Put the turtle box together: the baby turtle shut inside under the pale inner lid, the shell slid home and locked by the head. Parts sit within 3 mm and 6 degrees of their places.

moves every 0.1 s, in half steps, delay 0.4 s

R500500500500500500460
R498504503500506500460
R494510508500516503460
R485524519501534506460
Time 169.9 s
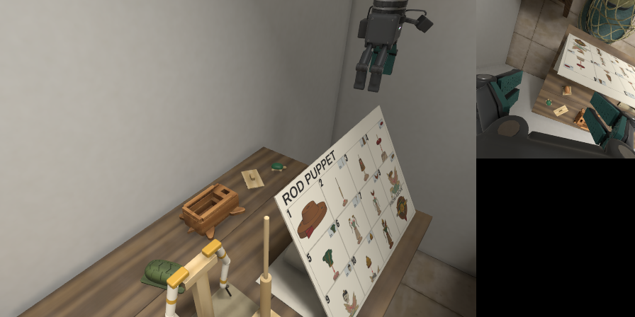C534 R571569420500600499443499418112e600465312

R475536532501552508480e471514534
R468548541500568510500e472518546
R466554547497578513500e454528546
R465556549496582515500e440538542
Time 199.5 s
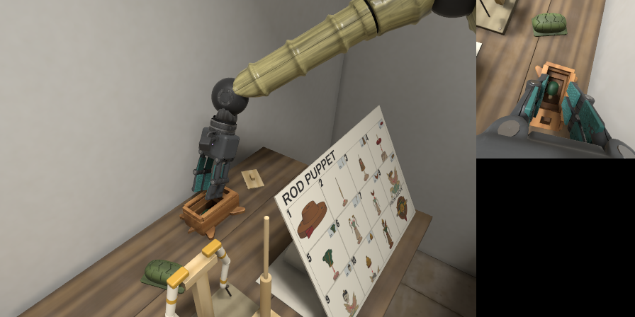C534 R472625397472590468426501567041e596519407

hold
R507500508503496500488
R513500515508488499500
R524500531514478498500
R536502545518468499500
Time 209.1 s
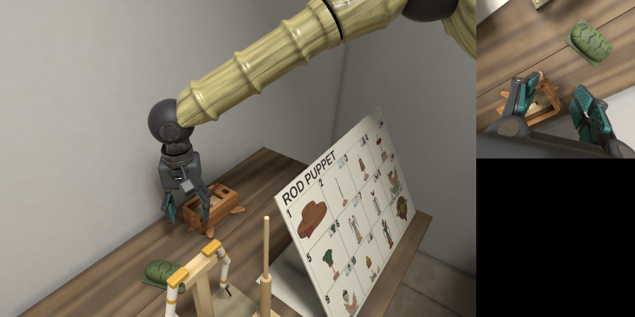C534 R461627376501600499401501488066e570515383

R472500438499422502500e473530492
R474502445500430500500e475528490
R477502454500442500500e477522490
R485506471500464500500e485518493
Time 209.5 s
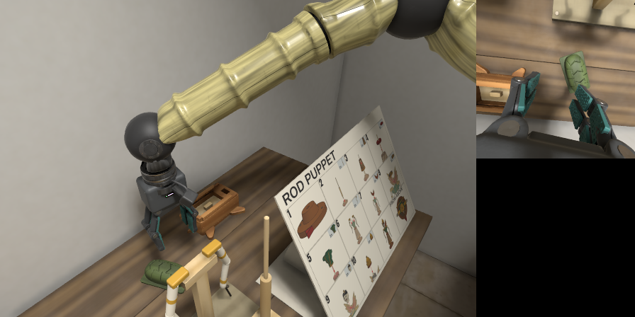C534 R455626362501600499425500434066e565521382

R495512484500482500500
hold
R500502500
R500500500
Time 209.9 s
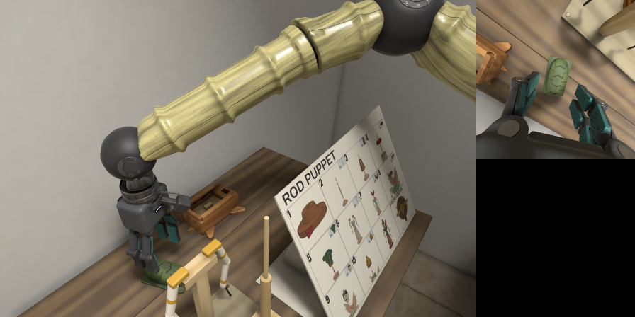C534 R449627351501600499465499406066e559527380

hold
hold
R503508502
R508518503
R511534506
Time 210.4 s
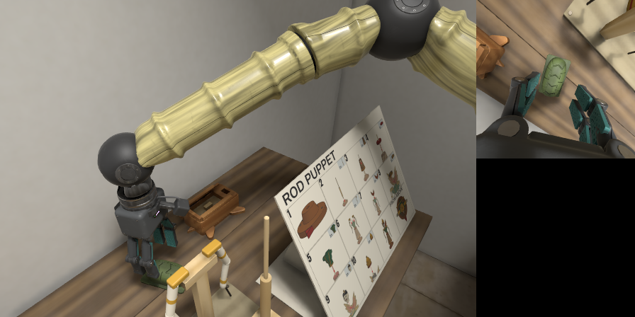C534 R449628350501600499470500405066e558529380

R509544505
R505544504
R500536500
R501526498e495516506
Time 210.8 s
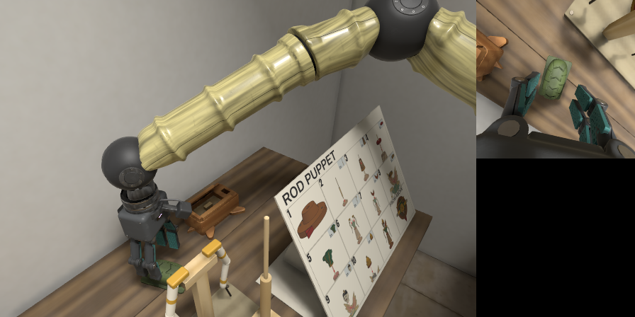C534 R450631351501600499470500405066e558530380

R501518498
hold
R500502500
R500498500500502500460
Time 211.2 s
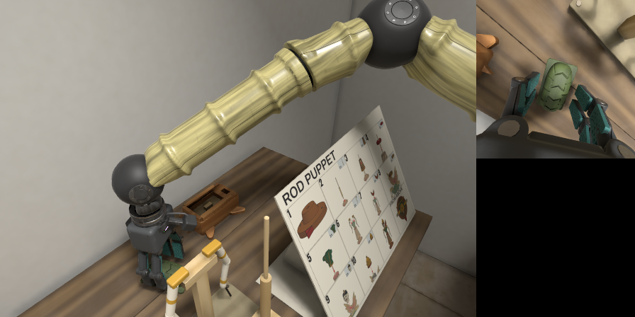C534 R451640351501600499470500405066e556533381

R500500500500502500460
R500500500500500500460
hold
hold
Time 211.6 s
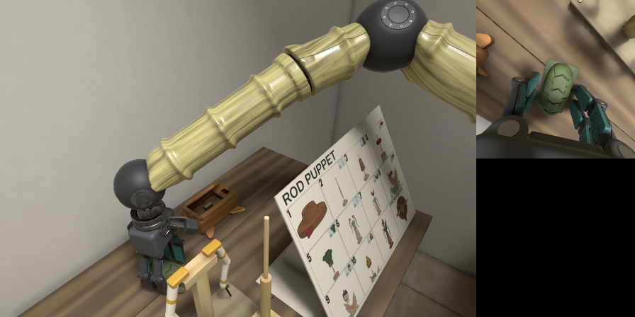C534 R451642351501600499469500405066e556535382

R500500500500500500460
R500502500500500500490
R498500499499500502490
R500500500500500500490
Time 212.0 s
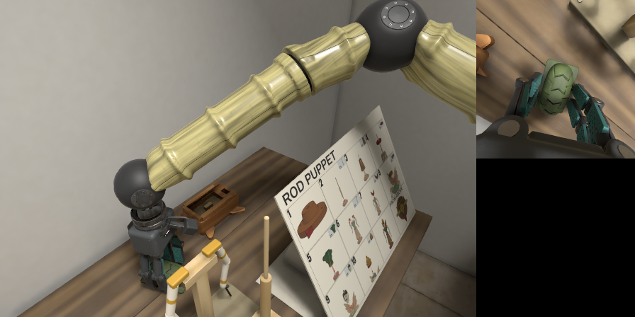C534 R451642351501600499469499405048e556535382

R500500500500500500500
hold
hold
hold
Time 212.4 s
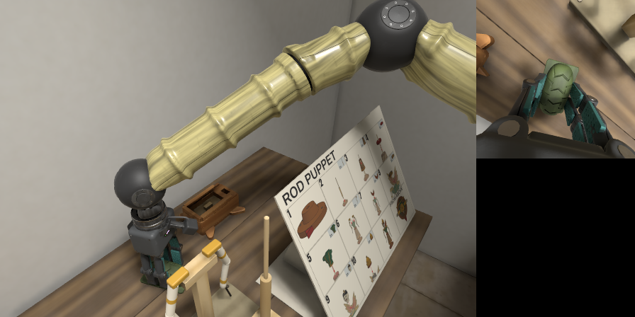C534 R451642351500600499469499405045e556534382

hold
R501486498
R500470500
R500442503500502500500
R505424506500506500500e522466502
R516426525501522498500
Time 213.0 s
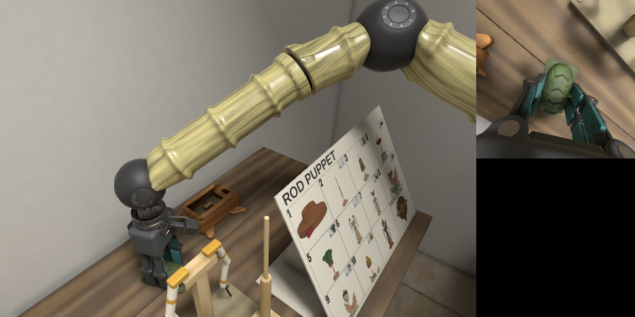C534 R451642351501600499469499405045e556534382

R527446546501538498500
R540468569501558498500
R552488586501574498500e549462528
R559496597501582498500e552466530
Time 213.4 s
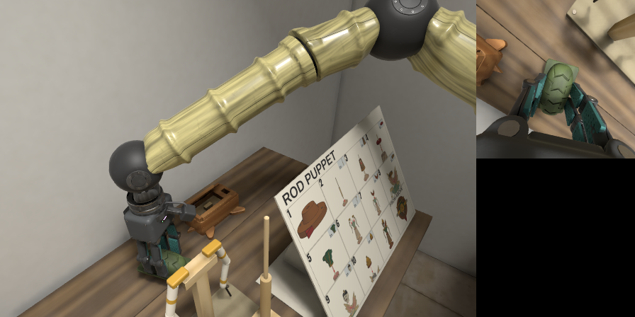C534 R451631352500600499467499406045e559529381

R558500601503584500500e550466524
R558498598504584498500e546466516
R559496597504584498500e544466512
R559498597504584498500e541468509
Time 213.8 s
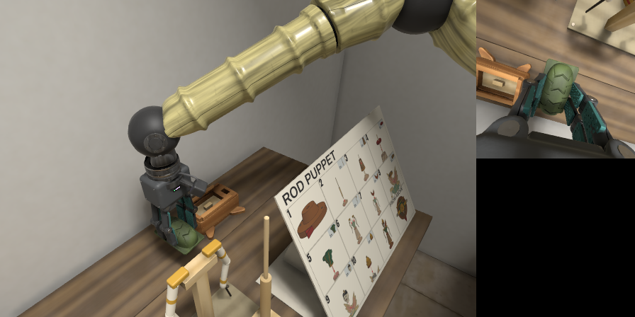C534 R460623366501600500431501428045e569519385

R558498598504584501500e538472507
R556498597504582501500e535474504
R556498591506578499500e527478501
R545498576506566499500e520482500
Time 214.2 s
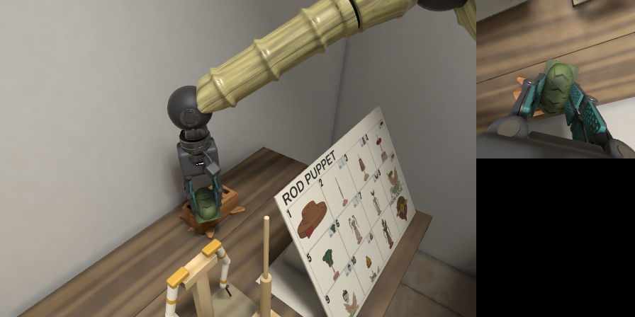C534 R473623388502600501401502484045e580512390

R534502557503550500500
R521510534503530500500
R509516515503514500500
R500512503
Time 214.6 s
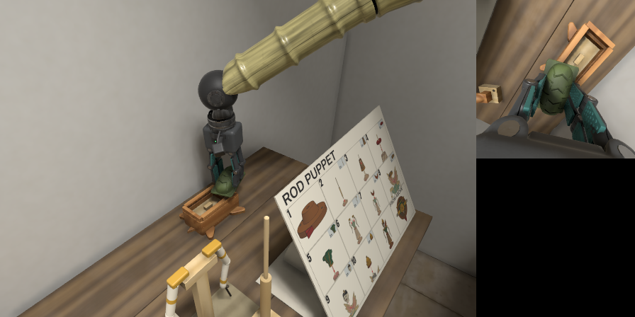C534 R486623409503600502411502545045e588506391

hold
hold
R501508498500500500500
R500516497
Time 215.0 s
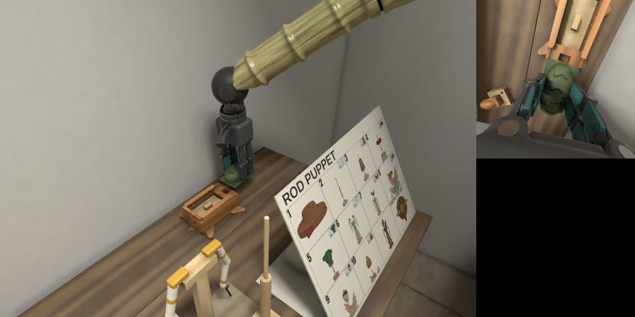C534 R491625418504600503426501567045e589505392

R498520496
R496516495
R491508488
R485502481
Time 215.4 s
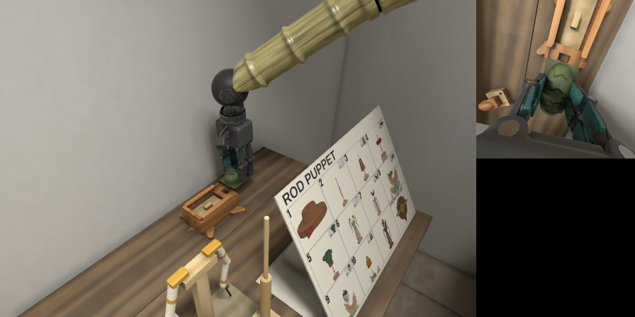C534 R491627418504600503426501567045e589506392

R482500478
R482500478e488506496
R483502482499502502500e493506499
R487502485498500503500
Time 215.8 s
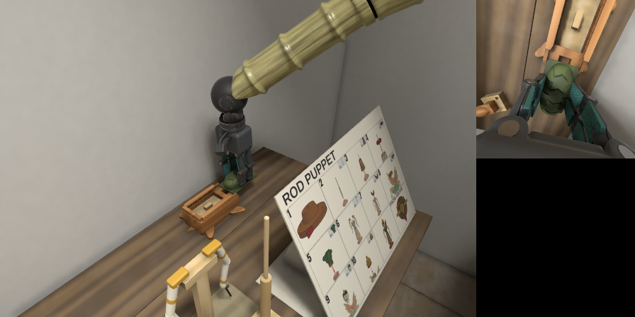C534 R490630417504600503426501567045e586507391

R491500488
hold
hold
hold
